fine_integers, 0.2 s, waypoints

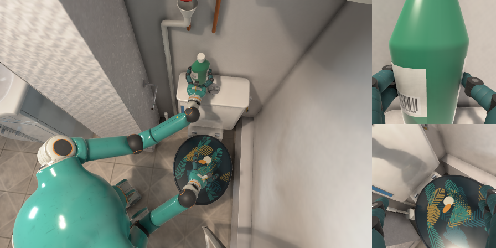R 532 -108 715, 70 28 -65, 7 -94 -33, 126, tips 0 -75 146, 12 74 147, -12 74 147. L 779 246 888, 76 65 -1, 65 -76 -1, 66, tips 0 44 145, 12 -39 146, -12 -40 146. Camera 355 -184 1823, 20 26 -94, 79 -62 0
53237,-10804,71495,-25855,899,-10849,12610,0,-7494,14556,1151,7371,14671,-1151,7373,14670,77949,24564,88786,-18153,-6636,-17948,6643,0,4403,14509,1151,-3934,14620,-1152,-3967,14641

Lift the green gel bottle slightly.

53183,-10818,71528,-25851,899,-10858,12610,0,-7487,14560,1151,7360,14675,-1152,7360,14675,76934,24167,88557,-19319,-5552,-18590,5164,0,738,13531,1152,-907,13859,-1152,-805,13862
